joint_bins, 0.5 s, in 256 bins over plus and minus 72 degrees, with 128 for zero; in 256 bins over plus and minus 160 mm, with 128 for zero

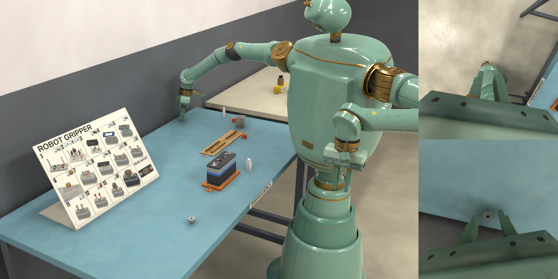R joints 51 88 -94 48 145 -52 -10, 246 -782 27, 16 -11 -98, 52 86 -1, 43. L joints 99 77 -98 126 121 -104 -74, 364 340 187, 1 0 -100, 41 -91 0, 23. Torso joints 381. Base. Camera 1299 1056 845, -50 -76 -41, -83 56 -2

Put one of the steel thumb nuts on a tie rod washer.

127 126 128 125 130 128 126 27 128 128 128 128 128 128 128 53 128 128 128 128
